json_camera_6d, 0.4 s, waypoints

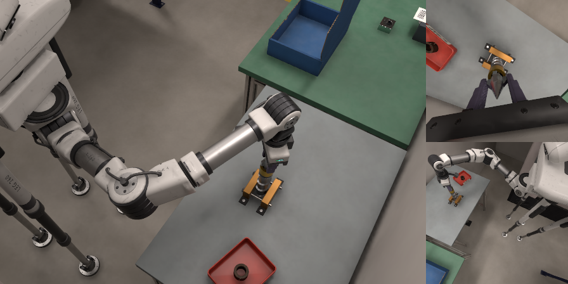R 147 51 1050, -1 52 85, -15 -84 52, 39. Base. Camera 1932, 0 -53 -85
{"arm": {"position": [0.147, 0.051, 1.050], "rotation": [-0.989, 0.123, -0.084, -0.149, -0.843, 0.517], "gripper": 0.039}, "base": [0.000, 0.000, 0.000]}

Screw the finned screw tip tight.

{"arm": {"position": [0.147, 0.051, 1.050], "rotation": [-0.997, 0.064, -0.048, -0.079, -0.850, 0.521], "gripper": 0.029}, "base": [0.000, 0.000, 0.000]}
